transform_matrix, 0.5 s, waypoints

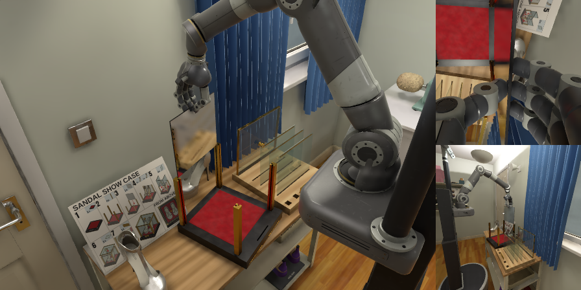R 675 -7 1248, 16 2 -99, 98 10 17, 0, tips 0 -12 175, 30 10 177, 0 10 178, -30 10 178. Base. Camera -90 733 1814, 54 -61 -57, -77 -64 -4
matrix: -0.097 0.982 0.165 0.675 0.995 0.096 0.018 -0.007 0.002 0.165 -0.986 1.248; gripper: 0.000; thumb: 0.000 -0.012 0.175; index: 0.030 0.010 0.177; middle: 0.000 0.010 0.178; ring: -0.030 0.010 0.178
base: 0.000 0.000 0.000

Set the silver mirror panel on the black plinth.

matrix: -0.090 0.982 0.164 0.675 0.996 0.090 0.011 -0.007 -0.004 0.165 -0.986 1.238; thumb: 0.000 0.009 0.165; index: 0.030 -0.001 0.173; middle: 0.000 -0.002 0.173; ring: -0.030 -0.001 0.173
